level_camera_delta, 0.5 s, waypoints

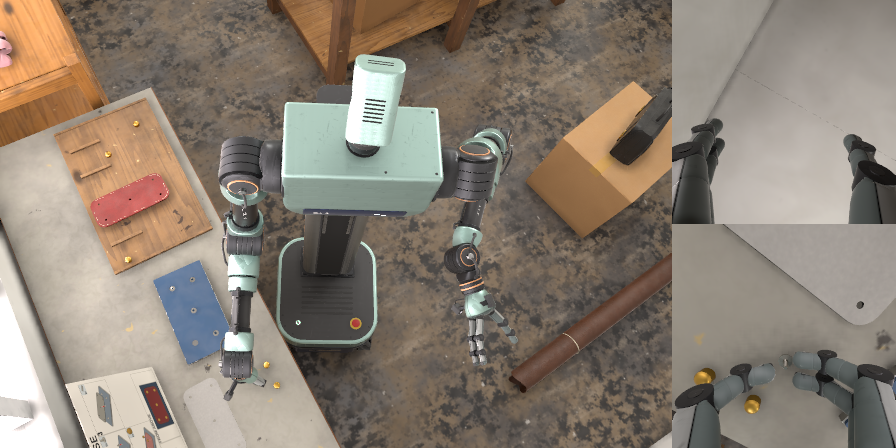R -147 1664 177, -1 100 -3, -93 1 38, 16, tips 0 -17 129, 12 16 130, -12 15 130. L 489 1368 220, 36 23 -90, 78 45 43, 126, tips 0 75 145, 12 -74 147, -12 -74 147. Base. Camera 2539, 6 93 36, 100 -7 0

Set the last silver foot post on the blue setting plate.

R500516499504500499499t500501501i500500501m500501501 L500500501500500500500 B500500500
